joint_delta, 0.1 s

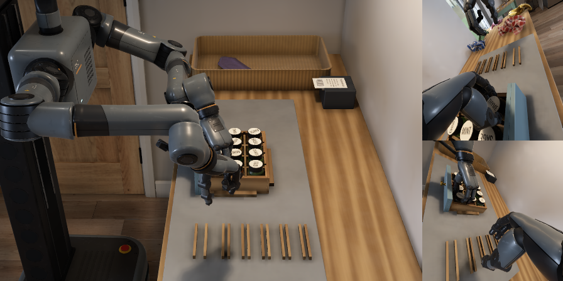R joints 67 103 -69 97 131 -57 -47, 545 -439 182, 1 -1 -100, 68 73 0, 48, tips 17 14 124, 26 79 124, 6 79 125, -13 40 67. L joints 65 18 -65 95 48 -66 33, 523 -192 89, -1 0 -100, -59 81 0, 35, tips 16 -19 123, 26 -71 125, 6 -71 124, -13 -42 57. Torso joints 588. Camera 599 -1515 1034, -5 84 -55, 100 5 -2

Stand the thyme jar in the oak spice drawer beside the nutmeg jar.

Rt500500500i500500500m500500500r500500499 L501501502501502498500502t500501500i500498500m500498500r500501500
